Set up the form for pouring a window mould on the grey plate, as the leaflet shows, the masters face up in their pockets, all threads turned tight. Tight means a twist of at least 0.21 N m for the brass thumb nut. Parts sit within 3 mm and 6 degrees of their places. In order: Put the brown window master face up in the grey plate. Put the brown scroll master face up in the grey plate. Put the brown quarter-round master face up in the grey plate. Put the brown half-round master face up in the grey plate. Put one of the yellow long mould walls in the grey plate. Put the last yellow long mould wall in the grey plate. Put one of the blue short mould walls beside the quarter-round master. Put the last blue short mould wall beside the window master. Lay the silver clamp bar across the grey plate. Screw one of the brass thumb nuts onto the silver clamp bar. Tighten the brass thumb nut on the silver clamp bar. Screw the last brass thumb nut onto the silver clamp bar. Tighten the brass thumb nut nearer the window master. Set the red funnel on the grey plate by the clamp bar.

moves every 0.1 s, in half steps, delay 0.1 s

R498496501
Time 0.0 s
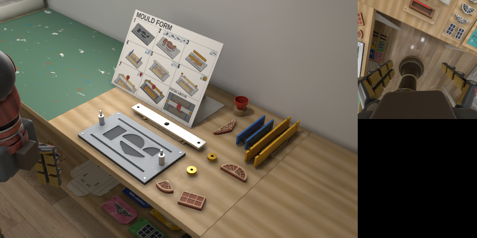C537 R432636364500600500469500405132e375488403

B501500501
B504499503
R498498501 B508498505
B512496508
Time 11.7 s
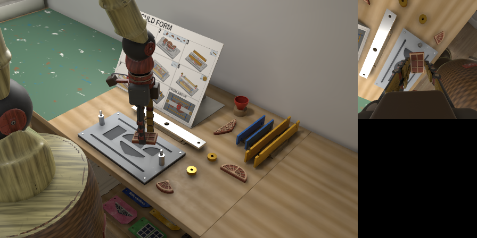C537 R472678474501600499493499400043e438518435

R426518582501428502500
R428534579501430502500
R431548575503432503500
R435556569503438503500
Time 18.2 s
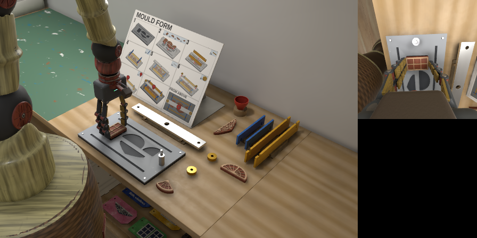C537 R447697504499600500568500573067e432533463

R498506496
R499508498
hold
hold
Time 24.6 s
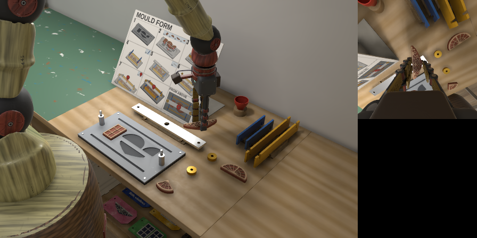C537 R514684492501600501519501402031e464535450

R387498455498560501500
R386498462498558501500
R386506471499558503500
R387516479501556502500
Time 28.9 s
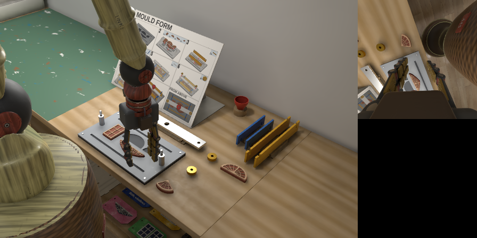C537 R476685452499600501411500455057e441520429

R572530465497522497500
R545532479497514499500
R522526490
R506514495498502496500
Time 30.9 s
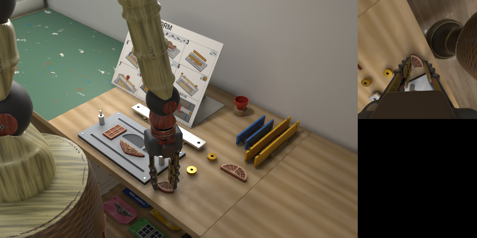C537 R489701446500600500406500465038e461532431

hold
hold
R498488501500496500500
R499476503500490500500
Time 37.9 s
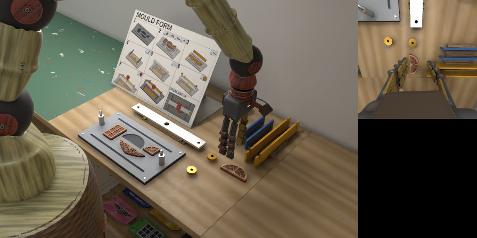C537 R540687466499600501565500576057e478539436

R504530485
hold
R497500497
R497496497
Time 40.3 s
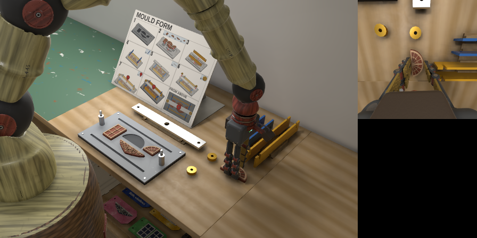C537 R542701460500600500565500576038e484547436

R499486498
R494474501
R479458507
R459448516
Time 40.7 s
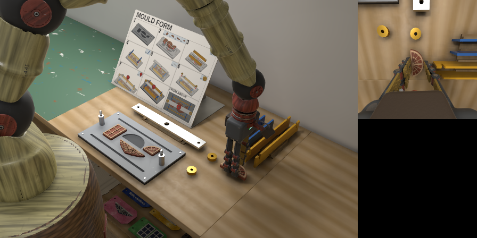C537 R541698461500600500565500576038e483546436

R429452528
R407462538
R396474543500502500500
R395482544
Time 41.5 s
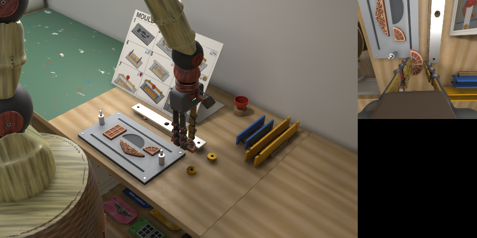C537 R502687479501600500567499574038e459530443

R391500545
R391504545502502504500
R396512543
R406520539
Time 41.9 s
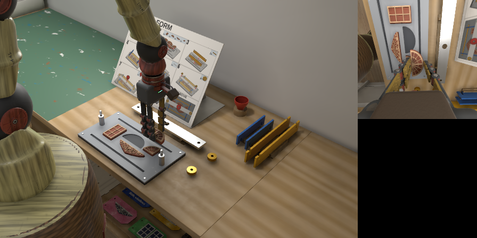C537 R479688489501600500568499574038e447528448

R430528530501502502500
R454532519
R477526508
R494516501
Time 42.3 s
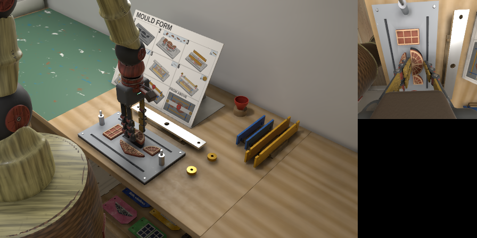C537 R465695495500600500568500573038e441531456

hold
hold
hold
hold
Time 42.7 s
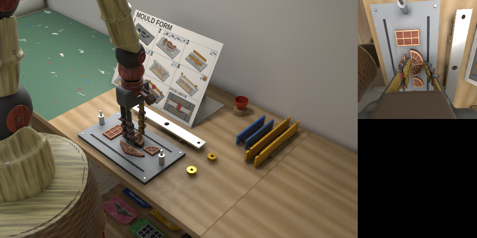C537 R465697495500600500568500573038e442533457

R499500498
R499504498
R499506498
R499506498
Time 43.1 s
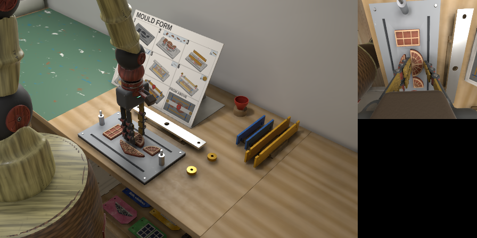C537 R465698495500600500568500573038e442533458

R499504498
R499504498
hold
hold
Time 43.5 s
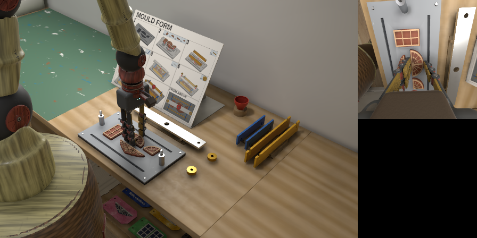C537 R465699495500600500568500573038e443534459

R498500496500500500510
R498500496500500500504
hold
hold
hold
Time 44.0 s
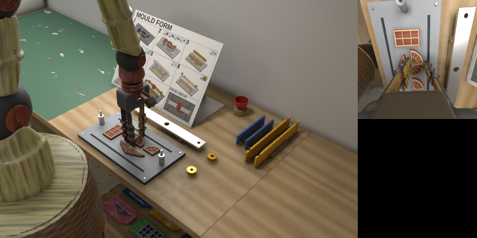C537 R465699495500600500568500573040e443534459

hold
hold
hold
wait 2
R497486499
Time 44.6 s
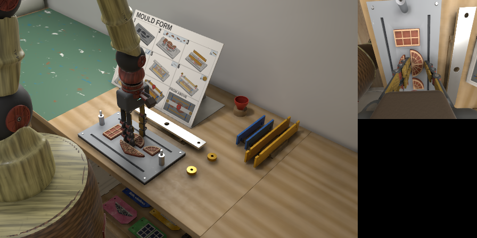C537 R465699495500600500568500573042e443535459

R499470498
R508448498500504500500
R523432498500510500478
R552430498500522500500
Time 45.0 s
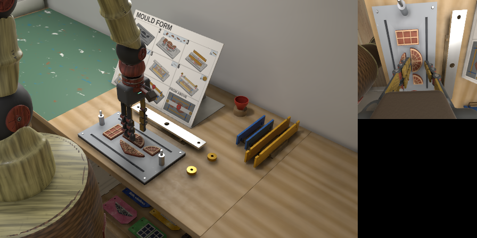C537 R466692495500600500570500571042e441531455

R580440497500534500500
R599454496498544501500
R608466497497548499500
R615476496499550498500
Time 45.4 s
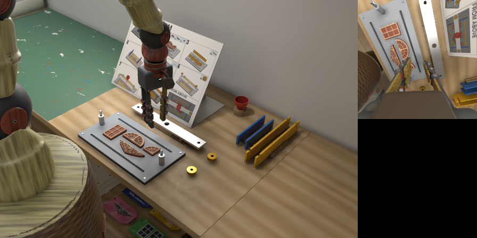C537 R485680494499600500587501550033e445526448

R614484494499552498500
R616492493499552498500
R616498493498552496500
R617498495498552496500
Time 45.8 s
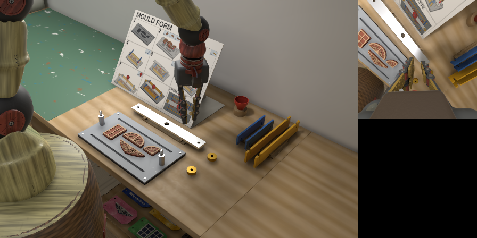C537 R511678493499600500599501513020e457529447

R616498493499550498500
R617496495501550497500
R616498493501552497500
R616498493499552498500
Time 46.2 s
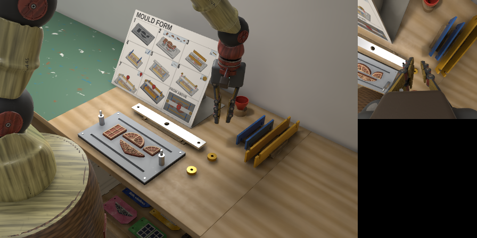C537 R537678492499600500597501474020e471537448

R614498494499550498500
R606500496498548496500
R592504495500542496500
R565506497501528497500
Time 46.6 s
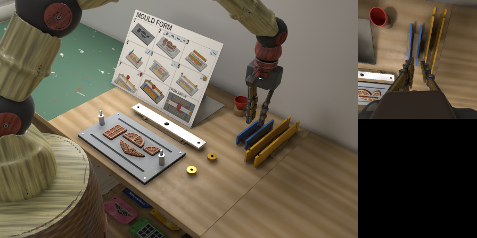C537 R561678491499600500581500441020e484548448

R534506498501516497500
R511502499
hold
hold
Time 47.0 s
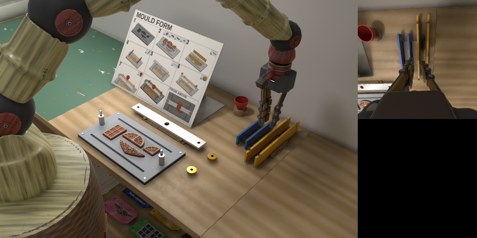C537 R569680491500600500574500432020e490554448

R498496496500500500500
hold
R499498498
R497496499
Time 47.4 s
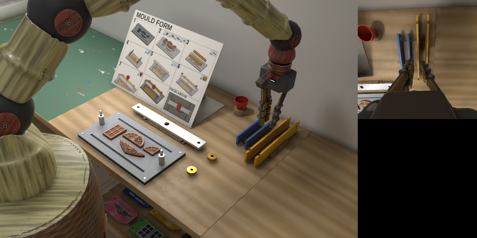C537 R569680491500600500574500432020e490554448

hold
R497494499
R496494500
hold
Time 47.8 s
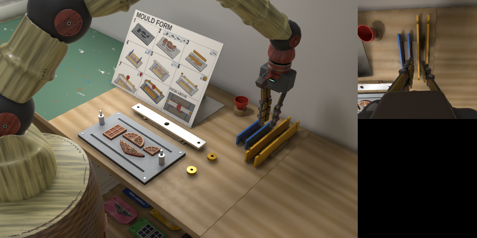C537 R568680491500600500574500432020e490554448

hold
hold
R498506496
R500516496
R499528494500502500500
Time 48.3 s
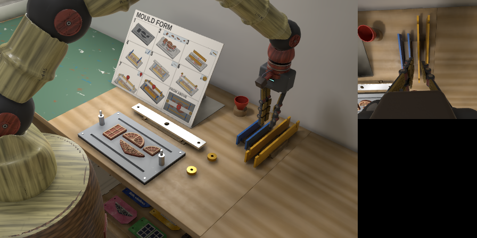C537 R568680491500600500574500432020e490554448

R502534495
R499536494
R498532495
R498526496
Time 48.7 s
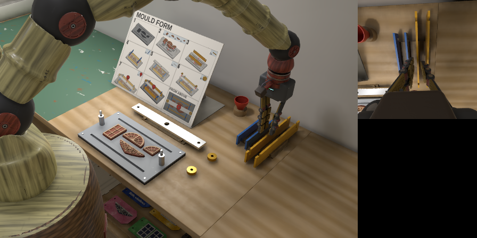C537 R569688490500600500573500432020e492559449

R498522496
R497516497
R497510499502502499480
R499504498
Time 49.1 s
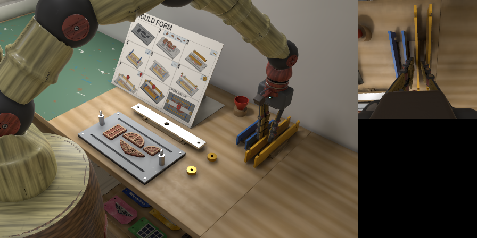C537 R569694490500600500573500432020e494562450

hold
hold
hold
hold
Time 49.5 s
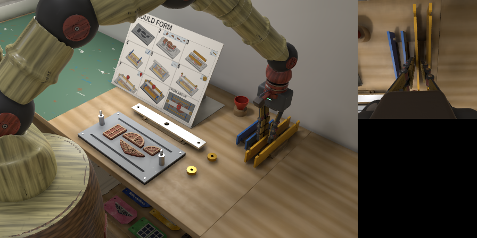C537 R569695490500600500572500431016e494563450

hold
hold
hold
hold
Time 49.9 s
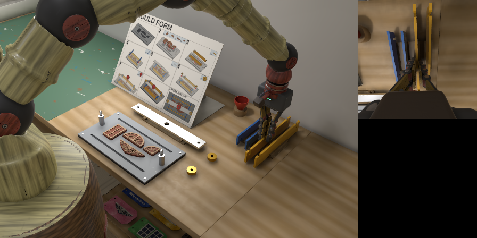C537 R569695490500600500572500431005e494563450

hold
R499498498
hold
hold
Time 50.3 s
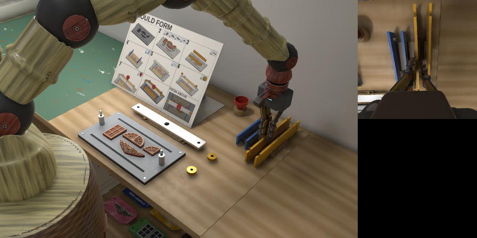C537 R569695490500600500572500431005e494563450

R498488496
R498478496
R499472498
R497468497
R491454495500496500500
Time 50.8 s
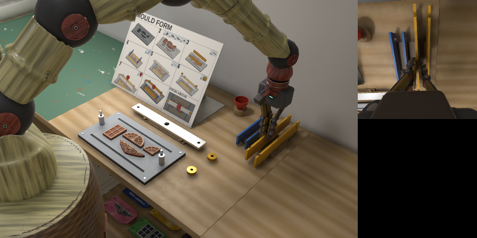C537 R569692490500600501572500431005e493561449

R484438490500492500500
R462440475500484500500
R436456461498474501500
R415476449498464501500
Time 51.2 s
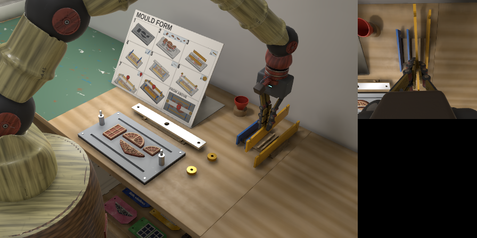C537 R565682488500600501577500436005e488552446

R403490446500456500500
R395498449501454502500
R393496459499452503500
R389496469498448501500
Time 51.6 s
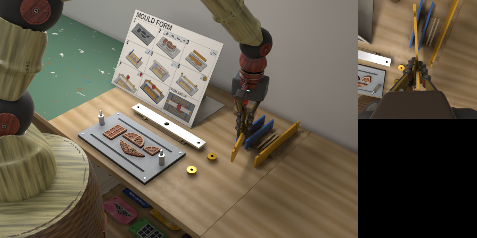C537 R545679477501600501593499463005e476538440

R388496481498446501500
R386496495499448503500
R387496508499448503500
R390496519500446504500
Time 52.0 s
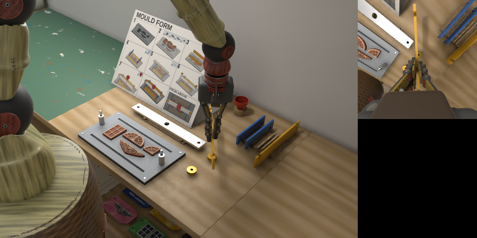C537 R520679473501600500600499502005e463529438

R394496533499448507500
R398496547499450512500
R404498559496452515500
R410498568492454517500
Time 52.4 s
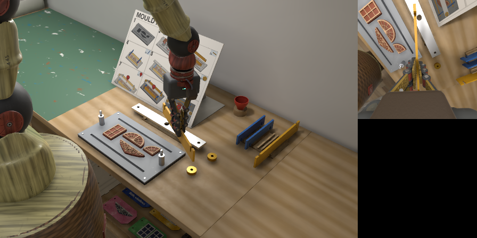C537 R497679480497600498591503540005e452526441

R417502573491456515500
R429516566493462514500
R445534552492472512500
R468550530493484510500
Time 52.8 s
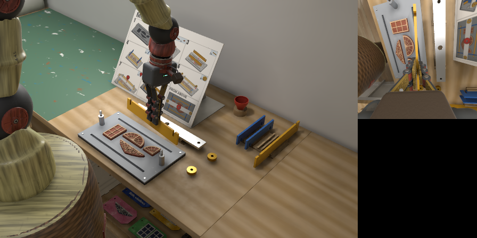C537 R480681495489599489573516567005e448529453

R488554512496494506500
R496538502
R499518498
hold
